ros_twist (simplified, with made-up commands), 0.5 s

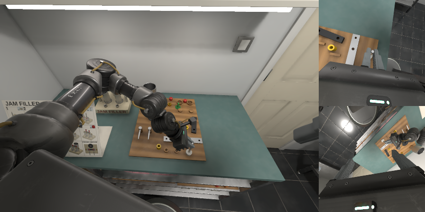R 266 -183 488, 11 16 -98, 20 96 18, 110. L 424 -15 110, 20 -61 -77, -95 -31 0, 9. Base. Head 21 46. Camera 125 29 645, 64 25 -72, 36 -93 0

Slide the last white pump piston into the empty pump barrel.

right_twist: {linear: {x: 0.000, y: 0.000, z: 0.000}, angular: {x: 0.00, y: 0.00, z: 0.00}}
right_gripper: {position: 0.110}
left_twist: {linear: {x: 0.012, y: 0.037, z: 0.057}, angular: {x: 0.00, y: 0.00, z: 0.05}}
left_gripper: {position: 0.000}
cmd_vel: {linear: {x: 0.000, y: 0.000}, angular: {z: 0.000}}
head: {pan: 0.00, tilt: 0.00}
